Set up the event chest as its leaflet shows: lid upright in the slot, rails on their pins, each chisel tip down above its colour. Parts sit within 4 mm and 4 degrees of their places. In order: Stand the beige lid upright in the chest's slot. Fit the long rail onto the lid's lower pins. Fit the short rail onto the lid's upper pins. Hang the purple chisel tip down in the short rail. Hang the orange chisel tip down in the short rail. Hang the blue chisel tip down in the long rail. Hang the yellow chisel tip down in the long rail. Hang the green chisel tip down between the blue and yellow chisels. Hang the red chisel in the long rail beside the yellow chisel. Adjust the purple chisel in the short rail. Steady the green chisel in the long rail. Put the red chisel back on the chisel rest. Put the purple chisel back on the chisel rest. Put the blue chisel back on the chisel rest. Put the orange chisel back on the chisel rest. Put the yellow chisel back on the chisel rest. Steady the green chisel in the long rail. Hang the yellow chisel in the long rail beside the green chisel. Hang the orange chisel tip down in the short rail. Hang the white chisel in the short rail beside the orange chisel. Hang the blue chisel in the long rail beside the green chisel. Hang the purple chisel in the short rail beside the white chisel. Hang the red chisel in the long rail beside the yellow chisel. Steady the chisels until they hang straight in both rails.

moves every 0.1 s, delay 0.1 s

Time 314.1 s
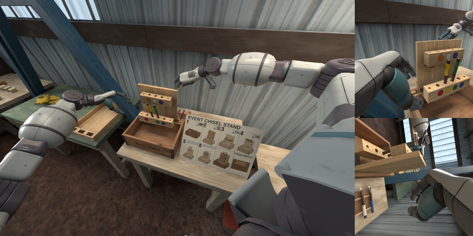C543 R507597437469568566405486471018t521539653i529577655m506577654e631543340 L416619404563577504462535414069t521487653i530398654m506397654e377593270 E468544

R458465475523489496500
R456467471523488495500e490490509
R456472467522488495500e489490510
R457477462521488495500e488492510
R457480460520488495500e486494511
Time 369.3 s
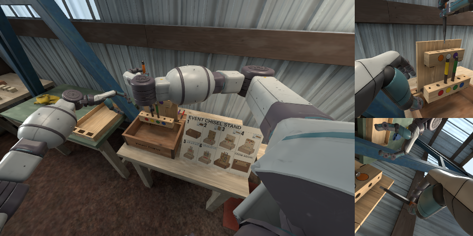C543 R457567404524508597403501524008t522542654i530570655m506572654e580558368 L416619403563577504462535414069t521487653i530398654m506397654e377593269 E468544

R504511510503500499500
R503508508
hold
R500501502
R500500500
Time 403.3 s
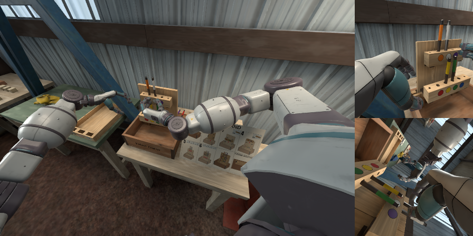C543 R468600386489494599401500489020t521537653i530578655m506578655e607566355 L416619403563577504462535414069t521487653i530398654m506397654e377593269 E468544

R510542494500492500500e514509489
R510537505499492498500e514503490
R509534509497493498500e512500493
R507526510496495498500
R504515509497497498500
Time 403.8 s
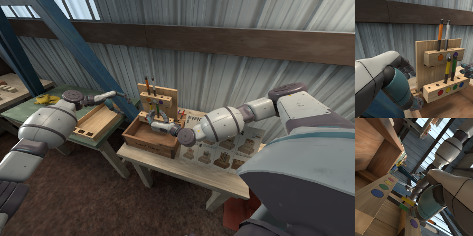C543 R472619385476496597403500476020t521537653i530578655m506578655e613570351 L416620403563577504462535414069t521487653i530398654m506397654e377593269 E468544

R502507505
hold
R500500500499500500500
hold
R500500501
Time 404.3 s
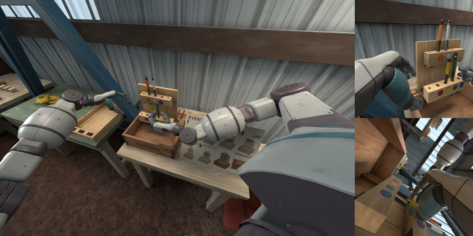C543 R473622387474498597403501474020t521537653i530578655m506578655e614569350 L416619403563577504462535414069t521487653i530398654m506397654e377593269 E468544

R498500506
R497499513
R496499516
R496500515
R497500511
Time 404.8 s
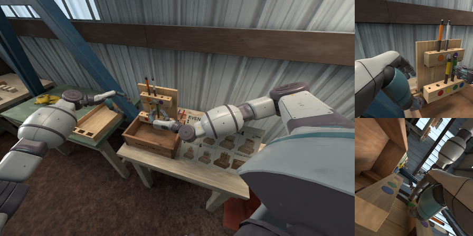C543 R472622392474498597403501474020t521537653i530578655m506578655e614569350 L416619403563577504462535414069t521487653i530398654m506397654e377593269 E468544

R498500507
R499500503
hold
hold
R497499497
R495500494
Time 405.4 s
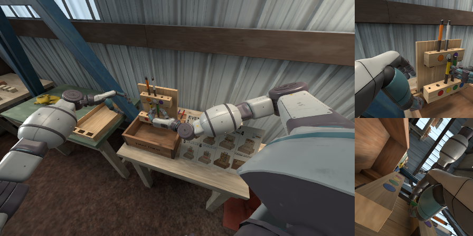C543 R471622394474498597403501474020t521537653i530578655m506578655e613569351 L416619403563577504462535414069t521487653i530398654m506397654e377593269 E468544

R496500494
hold
R501500500
R504500499
R506500488e504498498
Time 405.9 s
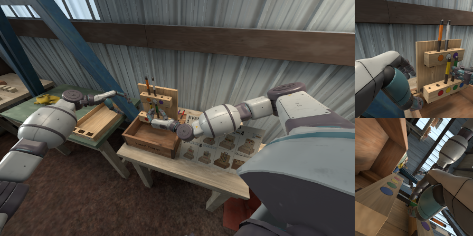C543 R470622393474498597403501474021t521537653i530578655m506578655e612570351 L416619403563577504462535414069t521487653i530398654m506397654e377593269 E468544

R507500479e505499497
R505500482e503500498
hold
R500500499
hold
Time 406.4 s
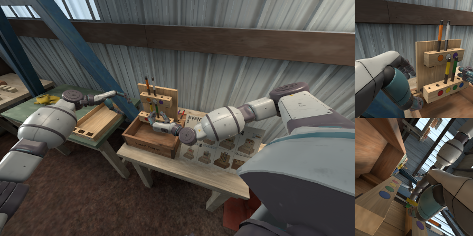C543 R472621387474498597403501474021t521537653i530578655m506578655e614570350 L416619403563577504462535414069t521487653i530398654m506397654e377593269 E468544

R500499500t500501500i500499500m500499500
R501493498498499501500
R502484496495498502500
R504469495490496503500
R507457493486495504500
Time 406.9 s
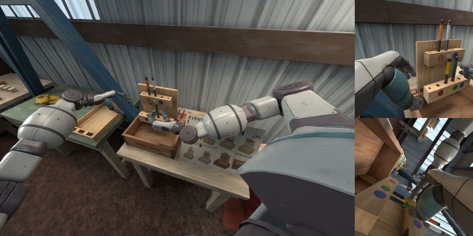C543 R473617385472502596404498472019t521538653i530577655m506578655e616568349 L416619403563577504462535414069t521487653i530398654m506397654e377593269 E468544

R508444493481493505500
R508436494478493506500e533461479
R508431499476493508500e532462477
R507432505476495509500e526468479
R505439513476497509500
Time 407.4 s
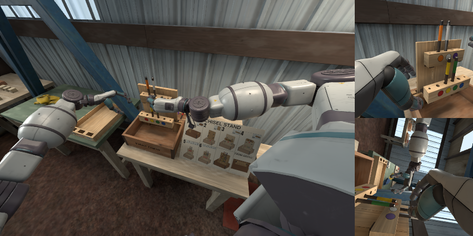C543 R476589383460531586409476467019t521538653i530577654m506577655e631551340 L416619403563577504462535414069t521487653i530398654m506397654e377593269 E468544

R503444520477500509500
R501452530477503509500
R500459540477507508500
R499471550476510506500
R499483555476511504500
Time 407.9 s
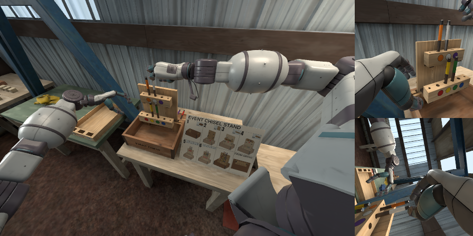C543 R477565396457557570413452486019t521538653i530577654m506577655e634542337 L416619403563577504462535414069t521487653i530398654m506397654e377593269 E468544

R502500559477511501500
R505513559479510499500e479483517
R509524558481507497500e479485516
R511531556483505496500
R512540552485503496500
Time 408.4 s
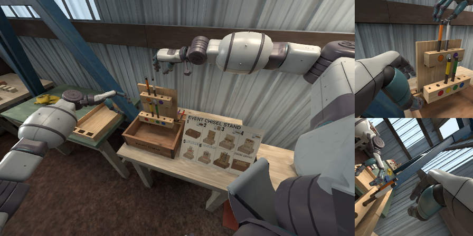C543 R480570425467580550414453518019t521538653i530577654m506577655e624534346 L416619404563577504462535414069t521487653i530398654m506397654e377593269 E468544

R511544548487501497500
R510548543489500497500
R508553538490500497500
R505557532491500497500e475521517
R503559528492499498500e474524516
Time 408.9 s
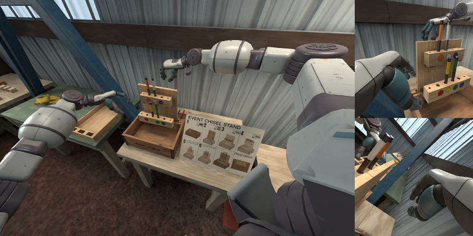C543 R485594446472591531411463528019t521538653i530577654m506577655e613537354 L416620404563577504462535414069t521487653i530398654m506397654e377593269 E468544

R501561523493499498500e475528514
R499561520493500499500e474531512
R497565516493500499500e472534511
R496565514494500499500e471535510
R495565511495499498500e470536508
